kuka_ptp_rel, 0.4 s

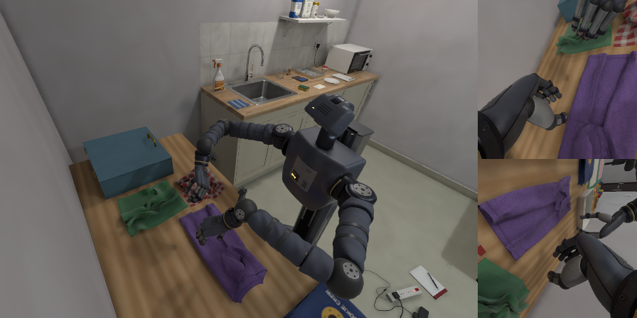R joints 73 54 -64 110 86 -59 -71, 574 -160 955, 71 1 -70, -24 95 -22, 31, tips 15 24 124, 21 70 125, 4 70 125, -12 70 122, -27 73 109. L joints 92 36 -86 103 72 -64 36, 562 51 942, 0 0 -100, -81 58 0, 31, tips 15 -24 124, 21 -70 126, 4 -70 126, -13 -71 122, -27 -72 109. Torso joints 599. Base. Camera 759 486 1690, -42 -66 -62, -88 47 9

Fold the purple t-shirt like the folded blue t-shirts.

R: PTP_REL {A1 1.38, A2 -0.17, A3 0.61, A4 -4.84, A5 15.41, A6 -14.04, A7 8.34}
R: GRIP(31.1)
L: GRIP(30.9)
